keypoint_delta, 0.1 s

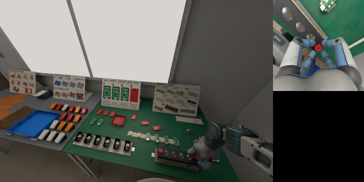R 357 618 218, 0 100 0, 99 0 -10, 35, tips 0 -27 158, 26 0 157, 0 27 158, -27 0 158. Base. Camera 714, 0 57 82, 100 0 0

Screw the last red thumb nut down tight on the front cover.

R500500500508500476492500525t500500500i500500500m500501500r500500500 B500500500
